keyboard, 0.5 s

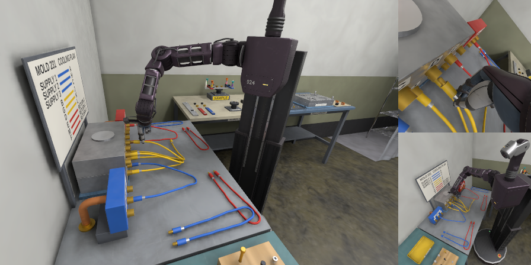R -242 448 797, 6 99 -9, -38 11 92, 4, tips 15 25 107, 23 43 106, 7 42 108, -9 36 47, -19 35 42. Base. Camera 572, 3 44 90, 100 -7 0

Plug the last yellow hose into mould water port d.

> a6 r1 s3 x4 thumb 0 -3 2 index 1 2 1 middle 0 1 1
